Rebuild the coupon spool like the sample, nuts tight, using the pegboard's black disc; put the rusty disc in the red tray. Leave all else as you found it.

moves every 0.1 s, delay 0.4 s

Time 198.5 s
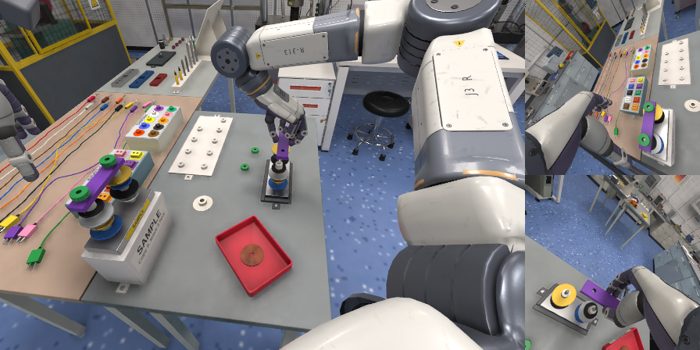C545 R514587370499600500599501489022t515528624i524565625m506565625r490542556l478542551e563523343 L419553317500600500558500418096t515512623i521394624m504394625r487393622l472396602e379532239 E464545

R498519526
R497524524501499500500
R498524515
R499520506
R500514500
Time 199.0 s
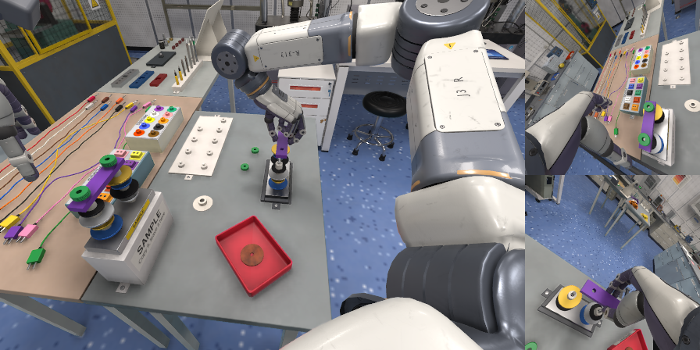C544 R514590375500600499599500489022t515528624i524565625m506565625r490542556l478542551e561525344 L419553317500600500558500418096t515512623i521394624m504394625r487393622l472396602e379532239 E464545

R500510499500500500500
hold
hold
R500500500
hold
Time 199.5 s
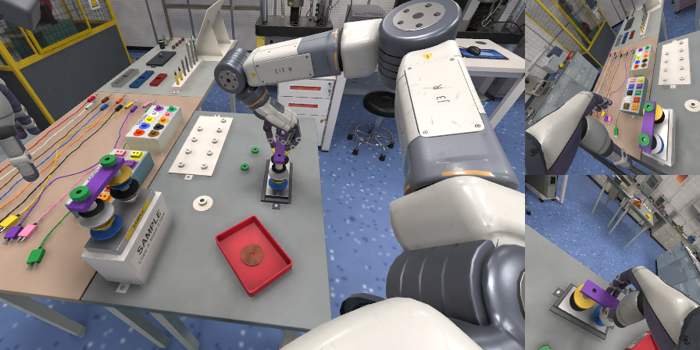C545 R513600380500600500599500490022t515528624i524565625m506565625r490542556l478542551e557529346 L419553317500600500558500418096t515512623i521394624m504394625r487393622l472396602e379532239 E464545

hold
R500506500
R500512500
R500511500
hold
R500500500
hold
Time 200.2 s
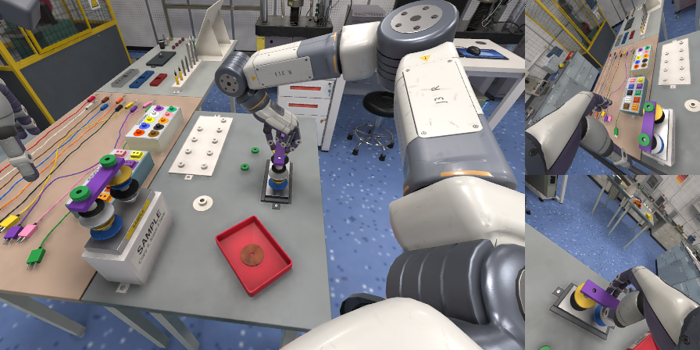C544 R513602380500600500599500489022t515528624i524565625m506565625r490542556l478542551e557530347 L419553317500600500558500418096t515512623i521394624m504394625r487393622l472396602e379532239 E464545

Rt502515496r500501500
Rt501508498i499496499m500497499
Rt499500500i500500501m500499500r500499500
Rt500498500i500502500m500502500r500499500
Rt500496500i500504500m500504500
Rt500493500i500507499m500507500r500499502l500499501
Rm500506500r500497503l501497503
Rr500499506l500498504
Rl501498506
